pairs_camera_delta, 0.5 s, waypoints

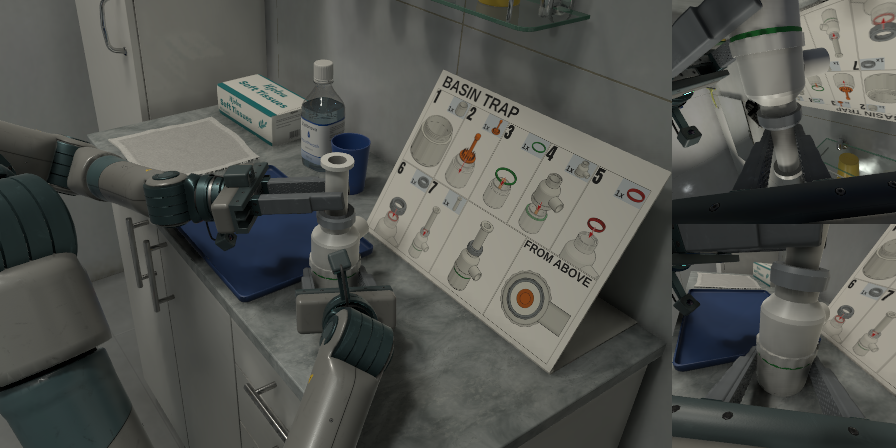R -2 80 1040, -10 -23 97, 99 -4 9, 71. L 3 -43 960, 97 -2 -24, 19 -53 83, 31. Base. Camera 660, 2 -84 -54

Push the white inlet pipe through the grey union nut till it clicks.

R: position x=+0 y=+0 z=+0 rotation rx=+0.1 ry=+0.0 rz=+0.0 grip=-10 | L: position x=+0 y=-2 z=-1 rotation rx=-0.1 ry=+0.2 rz=-0.3 grip=-10 | base forward=+0 left=+0 turn_left=+0.0
